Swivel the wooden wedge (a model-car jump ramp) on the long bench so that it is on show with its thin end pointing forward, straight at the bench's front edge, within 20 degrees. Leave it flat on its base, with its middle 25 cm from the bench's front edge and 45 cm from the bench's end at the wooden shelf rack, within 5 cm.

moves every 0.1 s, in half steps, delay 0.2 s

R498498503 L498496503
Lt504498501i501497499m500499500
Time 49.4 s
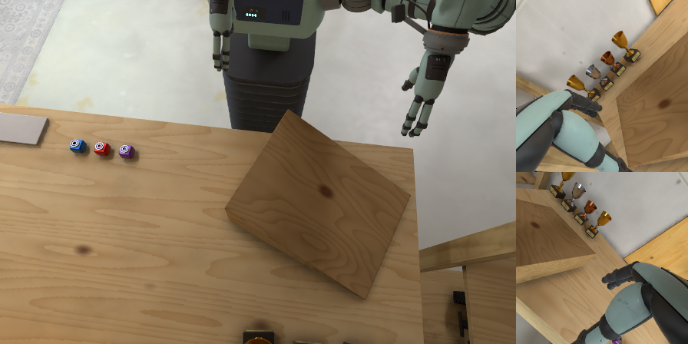C568 R480635374500600500488500401080t513490603i518589604m503590605e409596413 L567631334500600500512500599081t513510603i518411604m503411605e618630394

Lt524483502i503487494m500491499
Lt544454492i506479487m500478493
Lt542430475i509475481m501468485
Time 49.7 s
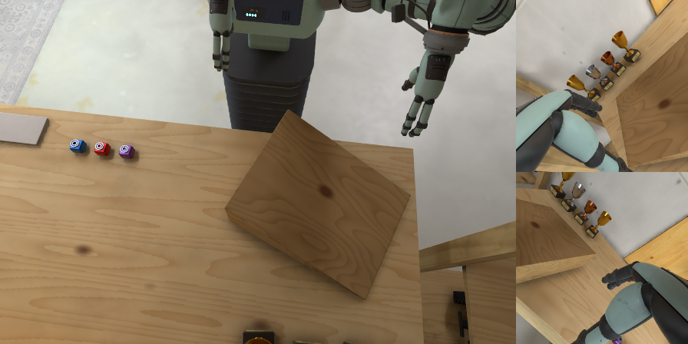C568 R480635374500600500488500401080t513490603i518589604m503590605e409596413 L567631334500600500512500599081t515509604i518409604m503410605e618630394

Lt524437470i508479480m501468478
Lt503458476
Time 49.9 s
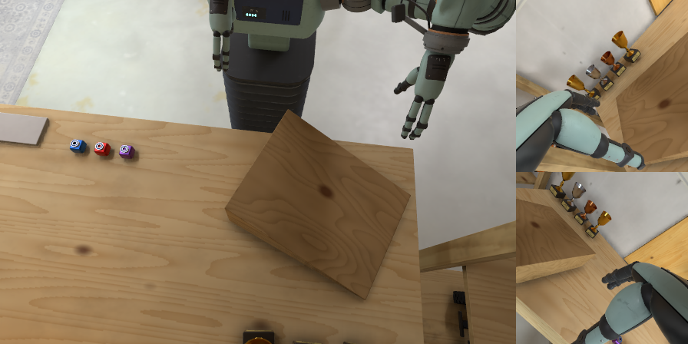C568 R480635374500600500488500401080t513490603i518589604m503590605e409596413 L567631334500600500512500599075t547483603i522396597m503395602e618630394

Lt496480487i502491490
Lt495490495
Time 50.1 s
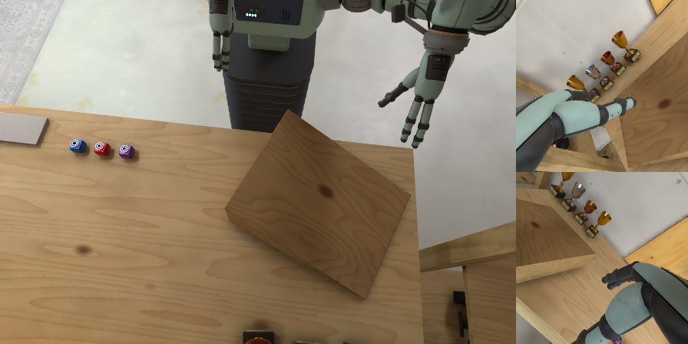C568 R480635374500600500488500401080t513490603i518589604m503590605e409596413 L567631334500600500512500599050t564441581i527384586m504374588e618630394

Lm500502503
R497508490498502496500t500506501i500494501m500494500 L502510501500496500500i500503503m500508510
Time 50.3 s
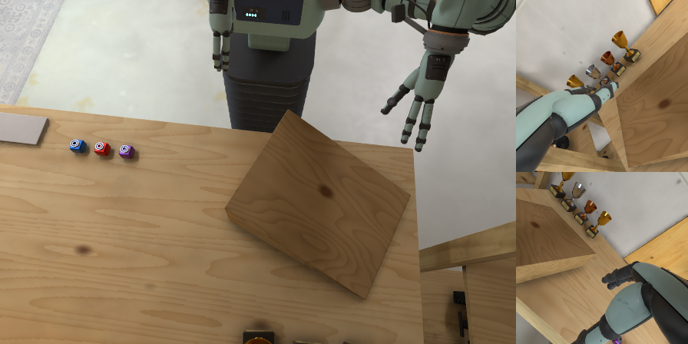C568 R480635374500600500488500401080t513490603i518589604m503590605e409596413 L567631334500600500512500599044t561431575i528380582m504369583e618630394

R494526469497502490500t500511501i500489501m500488500 L505530497500492503500i499508509m500513513
R490544448498504483500t500511501i500487501m500488500 L507550491501488506500m500512511
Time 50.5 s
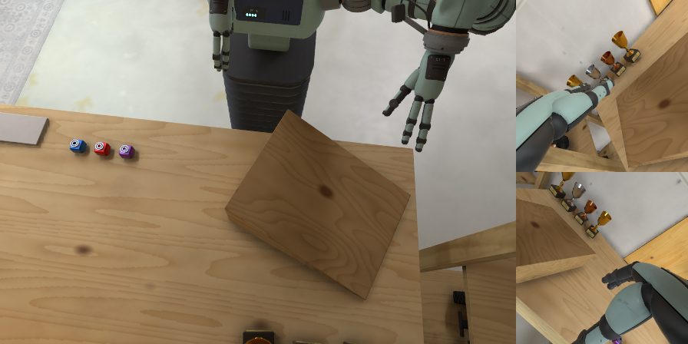C568 R480635374500600500488500401080t513490603i518589604m503590605e409596413 L567631334500600500512500599041t559428573i528378580m504369583e618630394

R487560433496506479500t500512500i500489500m500488500 L510566487502484507500i499505505m500513510
R486568425496508476500t500511500i500489500m500488500 L510574487501480508500i499505503m500519511
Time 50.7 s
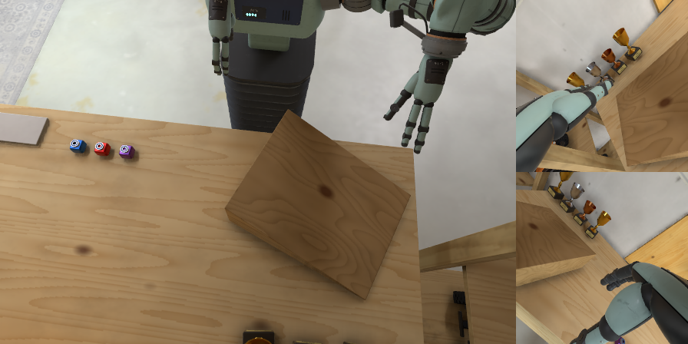C568 R480638370503600499488500401075t513495604i518582606m503584605e408599411 L568635333499600500509500600035t558427573i528383585m504376591e620631395

R487568423496508476500t500512500i500490500m500488500 L510576487501480508500i500505503m500509506
R486568425494508475500t500512500i500489500m500488500 L512574489502480507500i500505503m500510504
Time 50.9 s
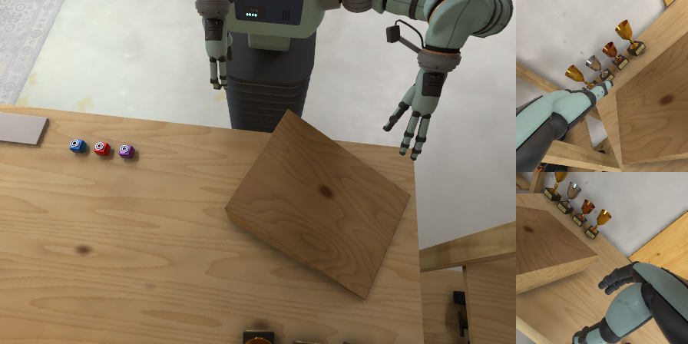C568 R479647360513599498484500401057t513504605i518573606m503574605e404608406 L569645331495600501501499600027t558426573i527388590m504386599e623636397

R487568426494506475500t500511500i500488500m500488500 L513574490502480507500i499505502m500508503
R486568425494506475500t500510500i500487500m500488500 L513574490501482508500i499506502
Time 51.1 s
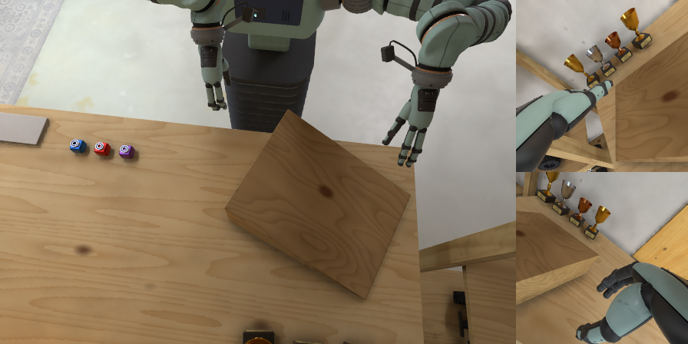C568 R478655351522598497481501402043t513511605i518567606m503567605e401616403 L570654329492600501493498600020t558426573i527393595m504394604e624639398

R486570425494508475500t500510500i500488500m500488500 L513576487501482508500i499507502e507536503
R487570423493508477500t500511500i500493500m500494500e493544487 L513576487501480508500i499510502e504540501
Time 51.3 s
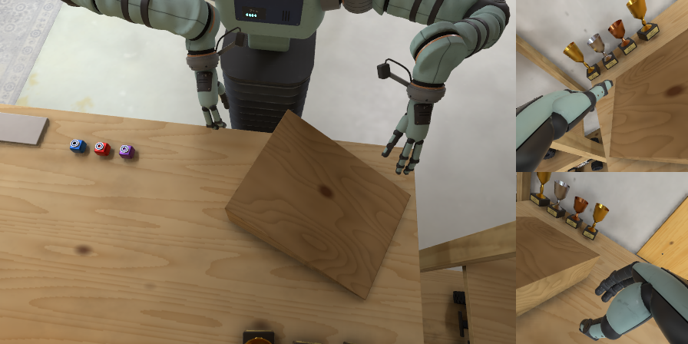C568 R477662343531595495479501402029t513518605i518559606m503559606e400623400 L572662328489599501486497599015t558426573i526398598m504400606e626642400

R488570422493508477500t500504500i500496500m500495500e497580478 L513576487502480507500i500502500m500506502
R488564429495508478500t500505500 L512570489501482506500t499500500i499510503m500512503
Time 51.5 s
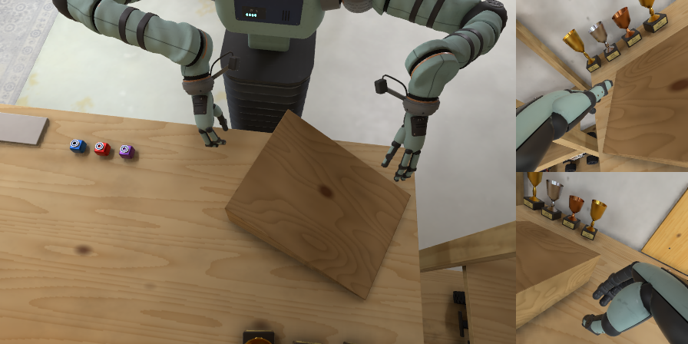C568 R475670334539592493477502403016t513523605i518552606m503552606e399629398 L573671326486599501479496598011t558426573i525403599m504402607e626646400

R487558436496506479500t500505498i500495498m500497499 L510560490501484506500i500502501m500499499
R492546450495506483500t500502500i500499500m500500499 L508548493501486506500
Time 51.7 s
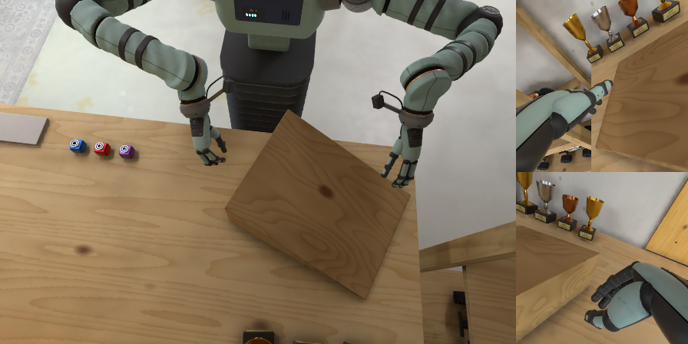C568 R475676327544589490475502403011t513527605i518550606m503551606e399635396 L575678325484599501473495596009t558426573i525406600m504403607e627648400

R493532464496504486500 L505536497499490504500t501500500
R495518481496502492500i500502500m500501500 L503522500499494502500
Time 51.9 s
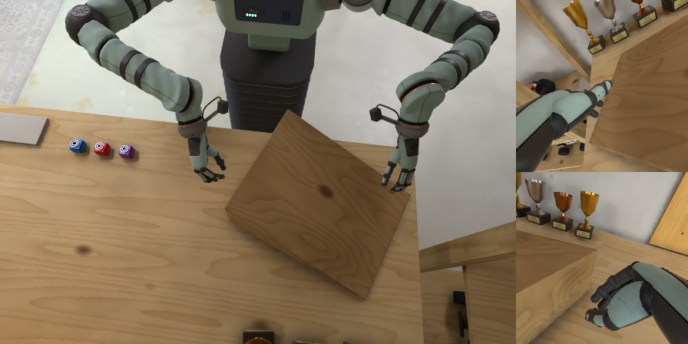C568 R474683320551585489473504404007t513529605i518549606m503549605e399643395 L576685323481598500467494594004t557426573i525410601m504410609e627651400

R497506495
R499498502498502499500
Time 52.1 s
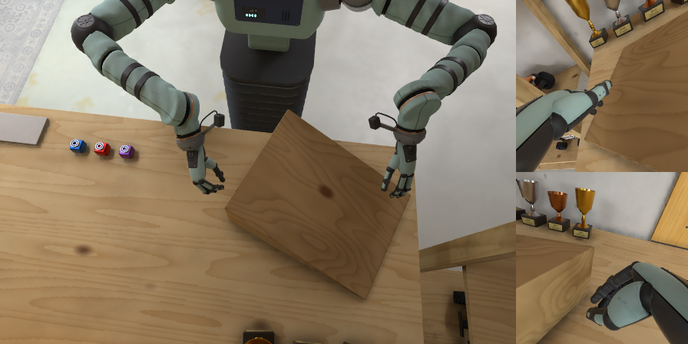C568 R473687315555583487472504404006t513530605i518549606m503549605e400647394 L576689322479598499464493593008t557426573i525408601m504403606e627653401

hold
L498496503
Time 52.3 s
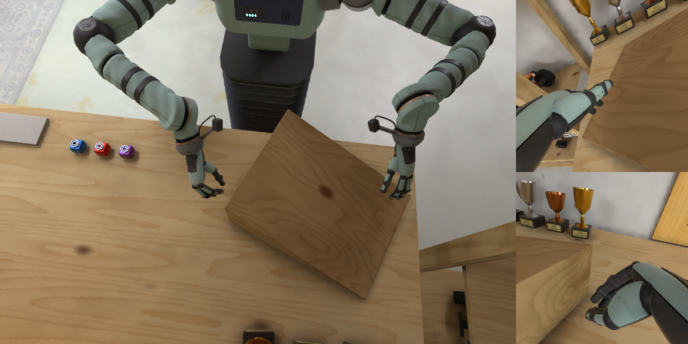C568 R473688314556582486471504404007t513529605i518549605m503549605e400648393 L577691322479598499462493592008t558426573i525408601m504403606e627654401

R499498502
hold
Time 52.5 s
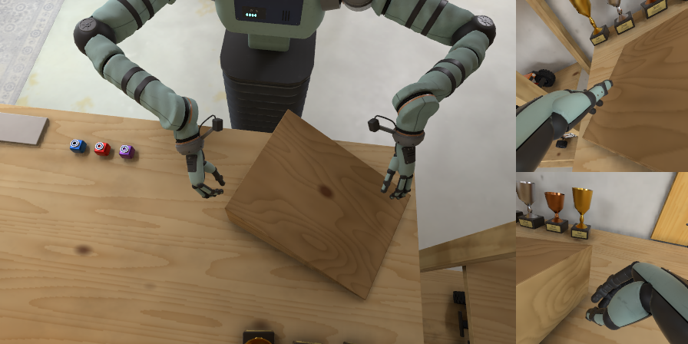C568 R473688314556582486471504404008t513529605i518549605m503549605e400649393 L577691322480598499463493592008t558426573i525408601m504403606e627654401

L496494505
L496492505
hold
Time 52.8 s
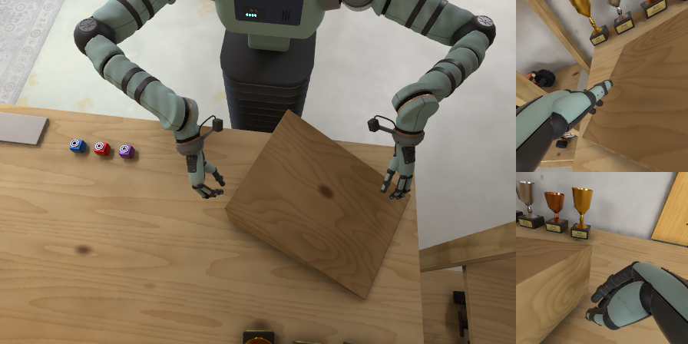C568 R473688314556582486471504404008t513529605i518549605m503549605e400649393 L576691322480598499463493592008t558426573i525408601m504403606e627654401

hold
hold
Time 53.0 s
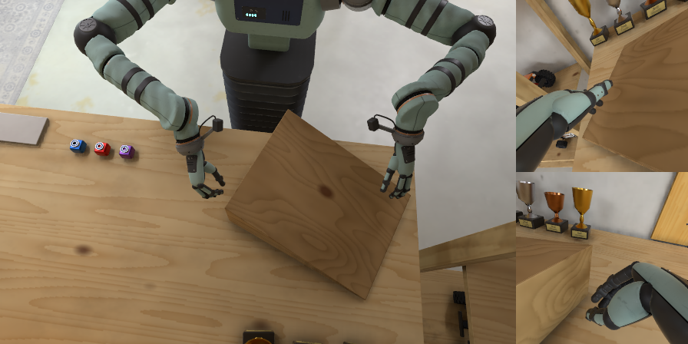C568 R473688314556582486471504404008t513529605i518549605m503549605e400649393 L576690323480598499463493592008t558426573i525408601m504403606e627653401

R515500494t500506499i500497500m500496500 L500518503
R528502487i500496500 L500536503
R530502485t500506500i500496500m500496500 L502536501
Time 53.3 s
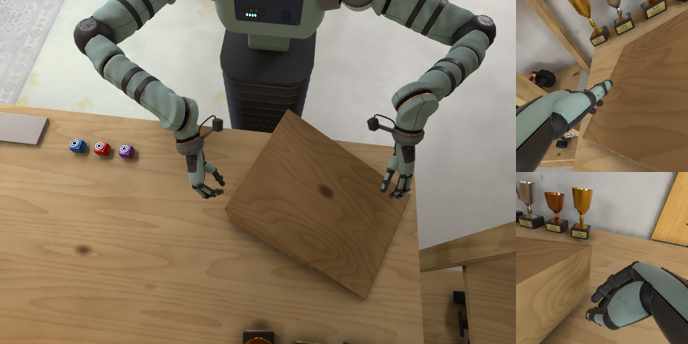C568 R473688314556582486471504404007t513529605i518549605m503549605e401649392 L576691323480598499463493592008t558426573i525408601m504403606e627654401

R524500489t500504500i500496500m500496500 L502528501502500501500
R518498494i500496500m500496500 L500518503
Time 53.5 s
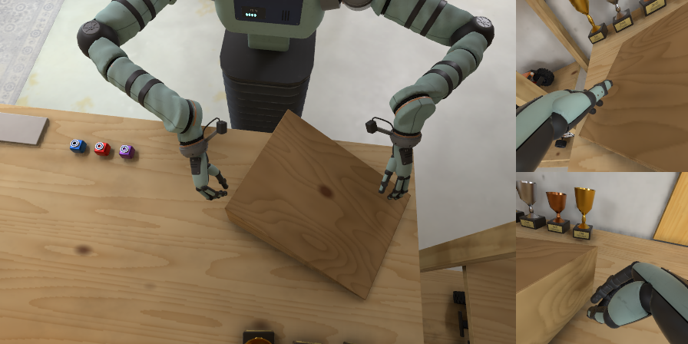C568 R476689312556582486471504404001t513533604i518547605m503547605e403649391 L576694323480598499463493592008t558426573i525408601m504403606e627655401

R509498495t501509497i499494498m500497499 L496514505
R499498489t503522489i498485493m501493496 L491512511m500502502
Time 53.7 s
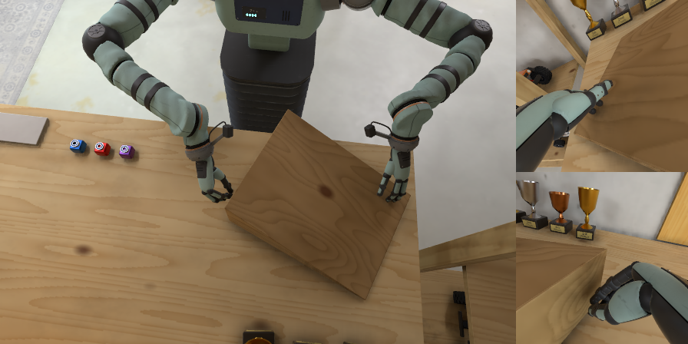C568 R479689311556582486471504404000t513535605i518545605m503545605e406649390 L577698322479598499463493592009t558426573i525408601m504402606e627657401

R492498478498504499500t504527486i498482491m501492495 L488510516502504501500
R485498465498506499500t502517492i498489495m500495498 L481508521503508502500m500507504
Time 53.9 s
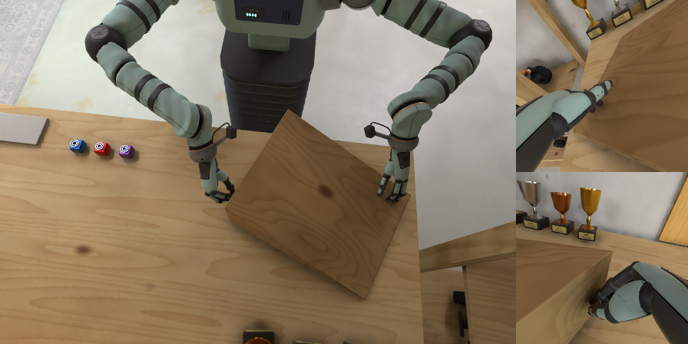C568 R481689310556582486471504404000t513536605i518544605m503543605e407650389 L577699323480598498462494592010t558426573i525408601m505399605e627657401

R478498457500508500500t501506498i497498499m499498499 L472506529506510502500m500511505
R473498448502510501500t500498501i500503502m499501501 L460504537506514502500i499503501m501514506
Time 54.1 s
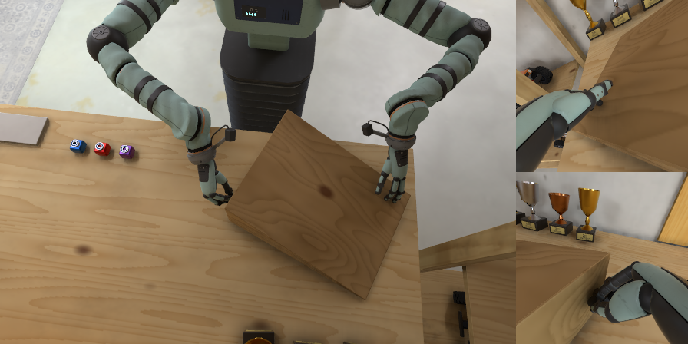C568 R479689307556581485469503405000t512542602i519538603m504542604e409650388 L576699325480598497464495593014t558426573i525406600m504393603e628657402

R468498441502512501500t501498500i500503501 L449506544504520501500m501517506
R465496438497514500500t501499500i501502501 L443506546504522501500i499505502m502519506
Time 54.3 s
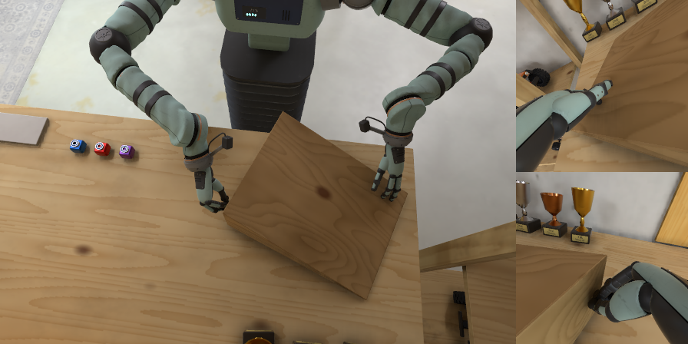C568 R477689303556581484467504406000t511541602i518539604m503542604e410650387 L574699326480598498466495594015t558426573i525405599m504392603e628657402

R463496440494514498500t501500499 L437506547506524502500m503520506
R464498443491514495500t501500499 L431506545507526503500i500505502m504520506
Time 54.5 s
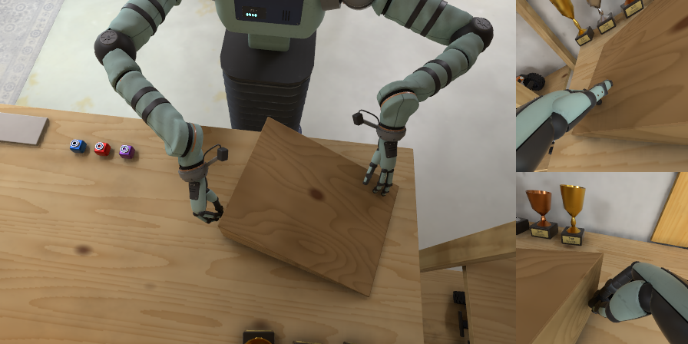C568 R474689296555582482463505407000t511540603i518541605m503543605e413650385 L569699331481598499472496596014t558426573i525405599m502393603e628657403

R464498446487514494500 L429508543507528503500m504520506
R465498451485512496500t500499500m499500500 L428508542509530502500m505521506
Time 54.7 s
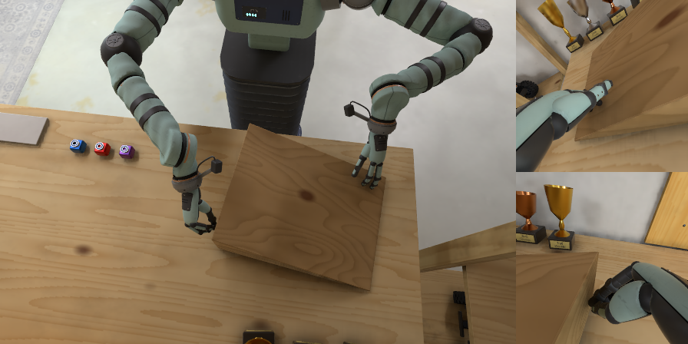C568 R470689289554581478459503409000t511539603i519542605m503543605e417651384 L563699335481598500480496598012t558426573i524407600m502396604e628657402

R465498457485512496500 L428508539509530502500m505521506
R471500466488510496500i501500500 L434510534509526502500i500501500m505522506
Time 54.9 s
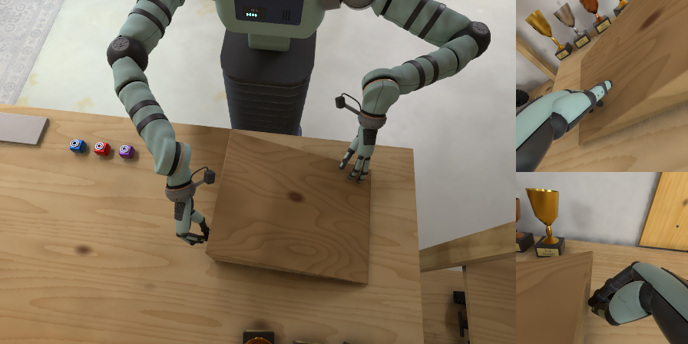C568 R465689281555578471453499412000t511539602i519542605m503543605e421654382 L555699340481598502491496600011t558426573i525409601m502397604e625659399

R475500477493508497500 L448508527509522502500i500498499m506522506
R469498493498506499500 L466498514m506522506
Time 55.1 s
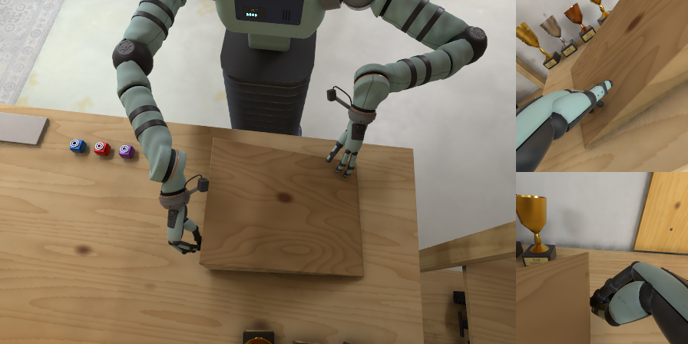C568 R462689277554576465450496414000t511539602i519542605m502543605e423655382 L548698344482598503500496600009t558426573i524411602m502399605e623661396

R460496512501506498500m501500500 L480488497507506503500i500498499m506521505
R450496534504506498500 L486478479506500505500
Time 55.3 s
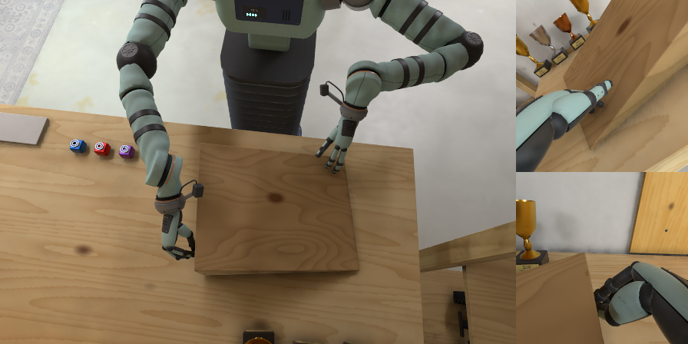C568 R460689275554575462448495415000t511539602i520542605m502543605e424656382 L544698345482598504505497600008t558426573i525410601m503400606e623661395

R447496557505508497500i499500500 L486470463505498504500m501507501
R451498581508510496500m500499500 L487468449500496503500m498490498
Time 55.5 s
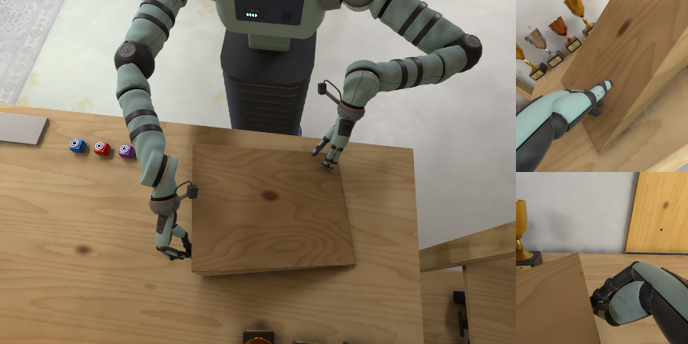C568 R455689276554575462445496416000t511539602i520542605m503543605e417655384 L542697344481598506506495600001t558426573i525409601m508417610e621660393

R458498594510510497500 L486474440498494503500m497484496
R469498600511510496500e422490556 L487480436498494503500m497485496
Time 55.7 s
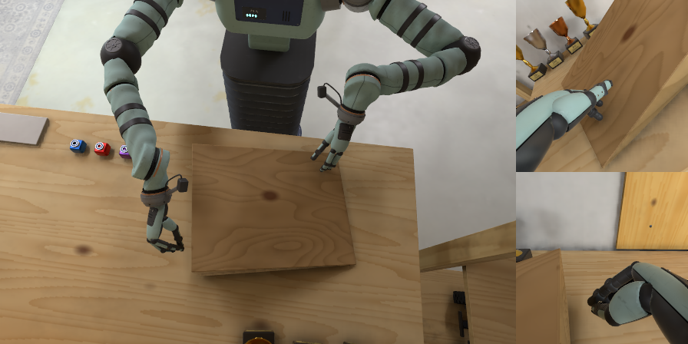C568 R450689281553575461443498418000t511539602i520542605m503543605e411654386 L541694340480598507506494600000t558426573i525408600m508420611e619660391

R479498601511508496500 L490484433498494503500
R486498601511508496500 L490488433496494505500m499496499e459518468
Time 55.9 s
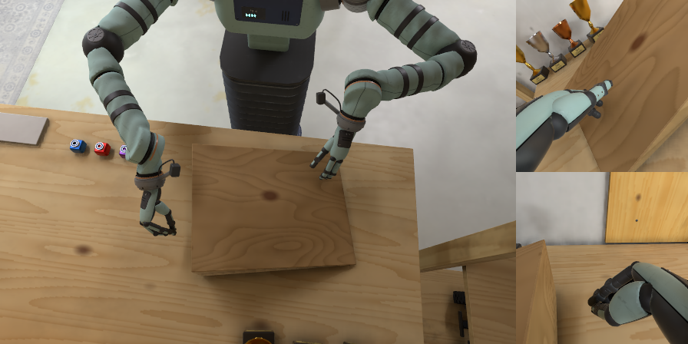C568 R444689293552576461439502421000t511538602i519543606m503543605e397652396 L539691331478597506503494600005t558426573i525408600m506408608e614660386

R490500602511510496500 L488490432496494505500
R497500603511510496500t500501500 L488492432496494502500
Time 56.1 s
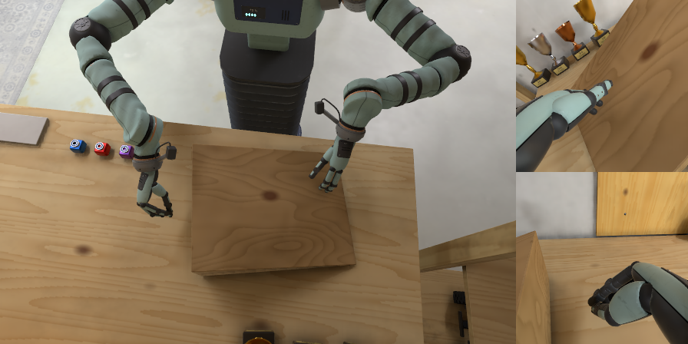C568 R443689301552576462437504423000t511538602i519543606m503543605e394651399 L538690326477597506501494600007t558426573i525408600m505404607e612661384

R504498603511508496500 L488492432496494502500
R513498602511508496500 L488494432495492503500
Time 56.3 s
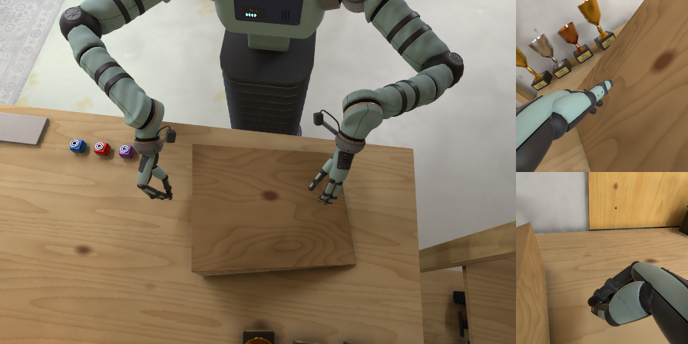C568 R442690312552577462434508426000t511538602i519543606m503543605e388649405 L537689318475597505499495600008t558426573i525408600m505402606e608663381

R521498601512510497500 L488496432495492503500
R532500597511510499500 L490498433495494503500
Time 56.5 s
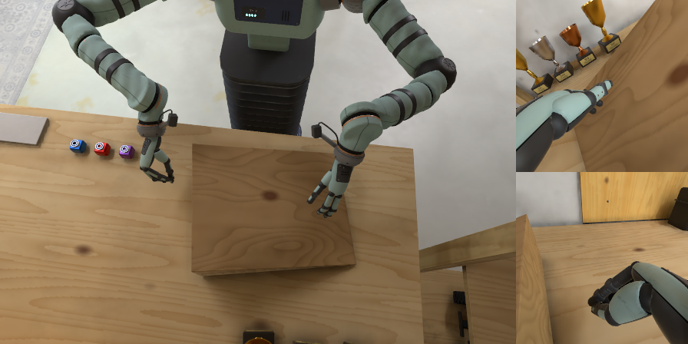C568 R442690324552577463431511428000t511539602i519543606m503543606e384647410 L535689310474597504497495600008t558426573i525408600m505402606e603663377

R543500593510510497500 L488500432495494503500
R558498582511510496500 L488500432495492503500
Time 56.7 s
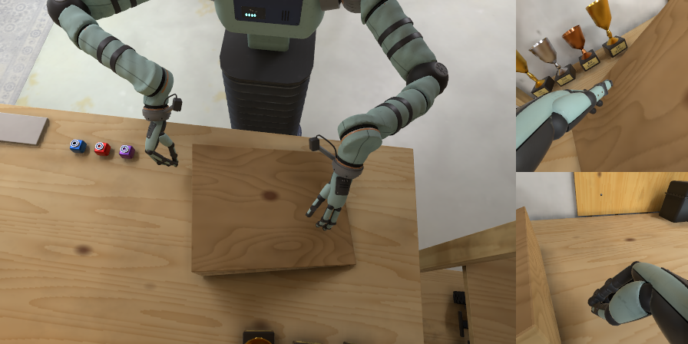C568 R444690334551578463428515432000t511539603i519543606m503543606e381645414 L534688302473596502495496600008t558426573i525408600m505402606e598663374

R570498569511508496500 L490502433496492502500
R576498543510508497500 L490504438496494502500
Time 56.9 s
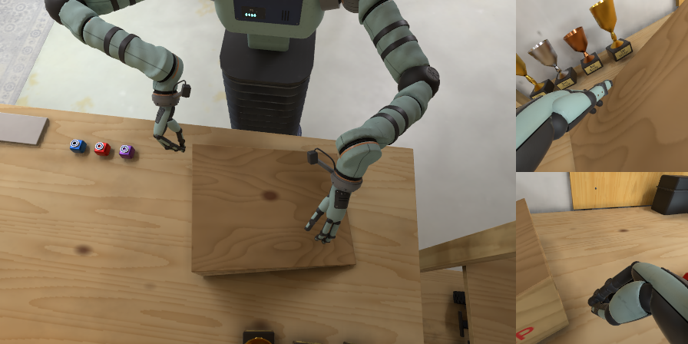C568 R450690347550578464425518436000t511539603i519543606m503543606e382643413 L532689292471596501492497600008t558426573i525408600m505402606e589663370

R574498516510508497500 L491504447495494503500
R559498493508506499500 L494504459
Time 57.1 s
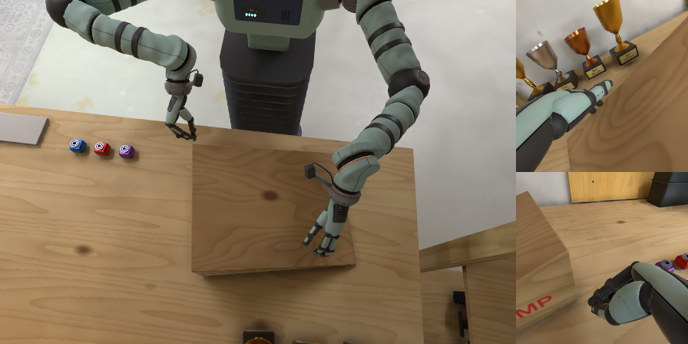C568 R455690352550579465424521439000t511539603i519543606m503543606e384643410 L531689287470596500490497599008t558426573i525408600m505402606e585663369

R537498483 L497504472
R516498490501502498500 L499500489496498499500
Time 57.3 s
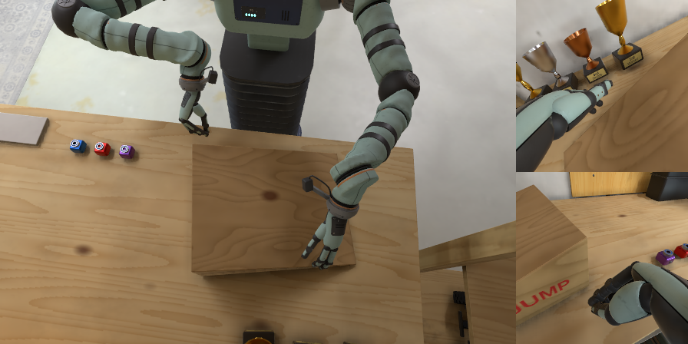C568 R463690354550579465422524442000t511539603i519543606m503543606e390643403 L530690280469595498488498599008t558426573i525408600m505402606e579662367

R504496498
L499494504
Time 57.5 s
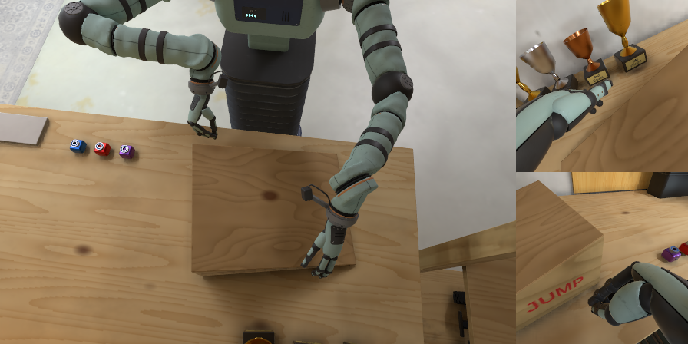C568 R468691351549580466421525444000t511539603i519543606m503543606e395643398 L529691276469595498488498599008t558426573i525408600m505402606e575661366

hold
hold
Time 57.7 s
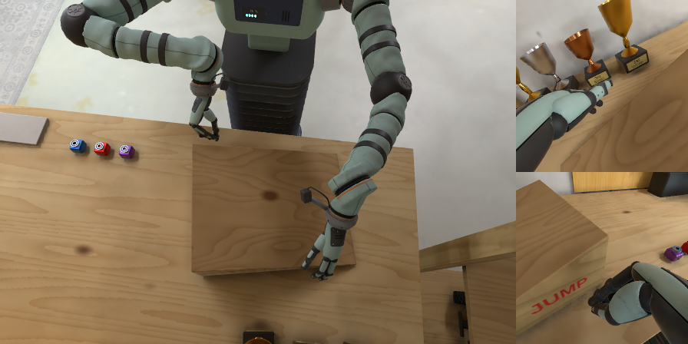C568 R468690351550580466421525444000t511539603i519543606m503543606e395643398 L529691276469595496487500599008t558426573i525408600m505402606e575661366

hold
hold
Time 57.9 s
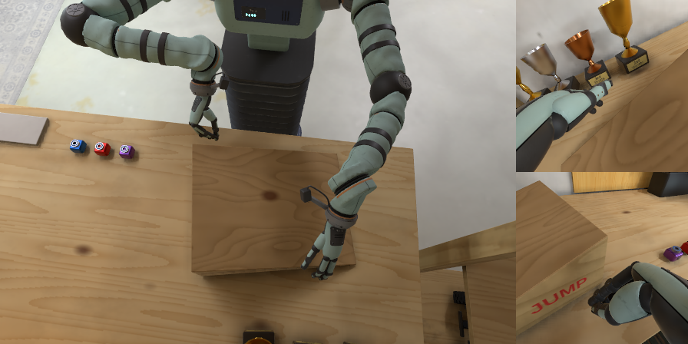C568 R468690351550580466421525444000t511539603i519543606m503543606e395643398 L529691276469595496487500599008t558426573i525408600m505402606e575661366

R500496503
L502496504
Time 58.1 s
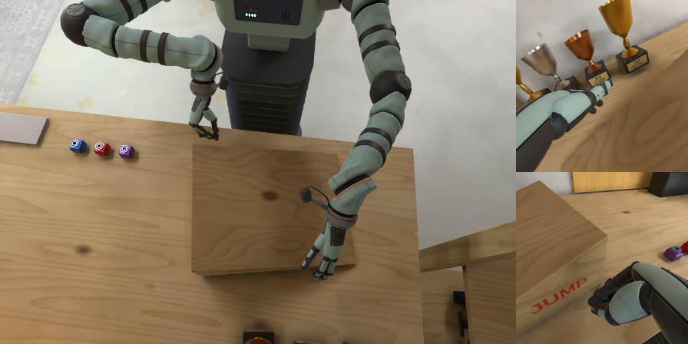C568 R468690351550580466421525444000t511539603i519543606m503543606e395643398 L529691276469595496487500599008t558426573i525408600m505402606e575661366

hold
R500496503
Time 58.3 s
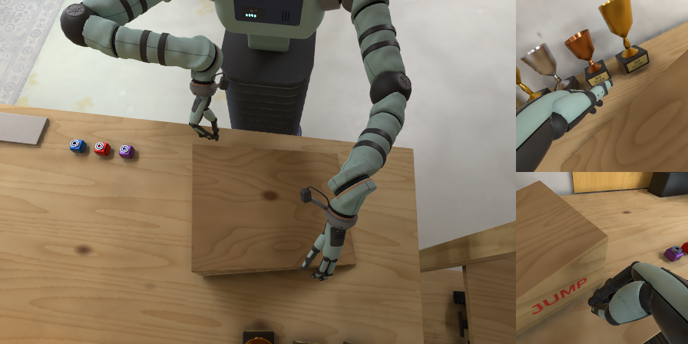C568 R468690351550580466421525444000t511539603i519543606m503543606e395643398 L529691276469595496487500599008t558426573i525408600m505402606e575661366

R500496503
hold
R502498497 L503506505
R503502487500498500500 L507518508500498500500
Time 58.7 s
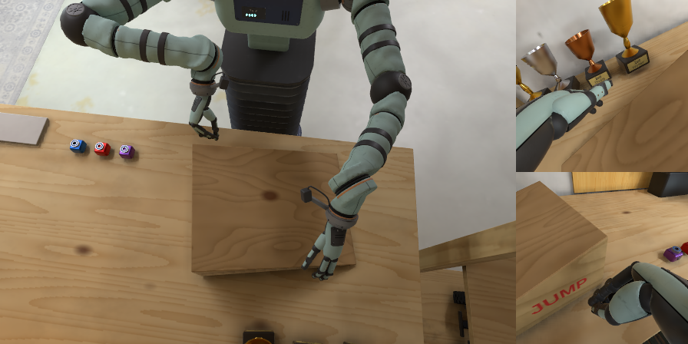C568 R468690351550580466421525444000t511539603i519543606m503543606e395643398 L529691276469595496487500599008t558426573i525408600m505402606e575661366

R503506480 L509528507
R503506480 L508532509
